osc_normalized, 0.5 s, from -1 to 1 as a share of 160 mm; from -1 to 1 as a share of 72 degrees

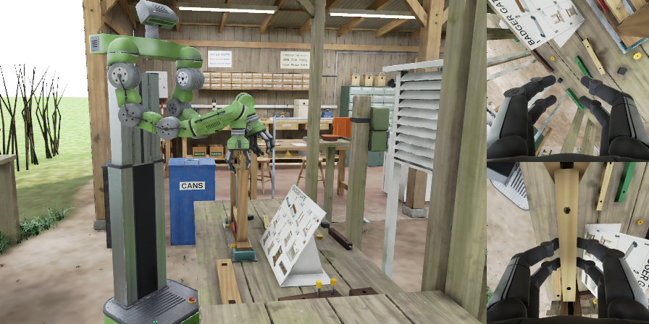R 502 63 1028, 1 0 -100, 71 70 1, 17, tips 18 -16 146, 18 17 146, -18 17 146, -18 -16 146. L 512 254 1088, 39 11 -92, -92 2 -39, 37, tips 19 27 146, 18 -27 146, -18 -27 146, -18 28 146. Base. Camera 1521 -1257 1364, -59 79 -18, 80 60 1

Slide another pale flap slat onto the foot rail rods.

[0.011, -0.013, -0.171, 0.075, -0.044, 0.001, 0.96, 0.004, -0.071, 0.044, -0.006, 0.093, 0.074, -0.006, 0.087, 0.071, -0.006, -0.097, 0.078, -0.002, 0.001, 0.001, 0.000, 0.000, 0.000, 0.41, 0.000, 0.000, 0.000, 0.000, 0.000, 0.000, 0.000, 0.000, 0.000, 0.000, 0.000, 0.000, 0.000, 0.000, 0.000]
